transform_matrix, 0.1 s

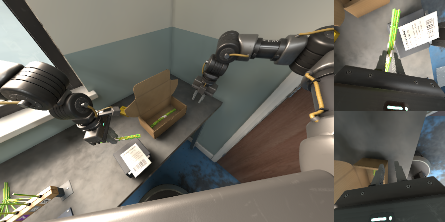R 555 -247 122, 10 16 -98, -63 -75 -19, 28. L 374 174 122, 0 -20 -98, -100 0 0, 17. Base. Head -9 49. Camera 127 -11 554, 64 -10 -76, -15 -99 0
right matrix: 0.770 -0.631 0.100 0.555 -0.638 -0.754 0.158 -0.247 -0.024 -0.185 -0.982 0.122; gripper: 0.028
left matrix: 0.005 -1.000 -0.003 0.374 -0.980 -0.004 -0.201 0.174 0.201 0.004 -0.980 0.122; gripper: 0.017
base: 0.000 0.000 0.000
head: -0.150 0.862

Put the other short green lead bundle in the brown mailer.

right matrix: 0.770 -0.631 0.100 0.555 -0.638 -0.754 0.158 -0.247 -0.025 -0.185 -0.982 0.122
left matrix: 0.225 -0.973 0.043 0.395 -0.951 -0.229 -0.205 0.121 0.210 0.006 -0.978 0.122; gripper: 0.013
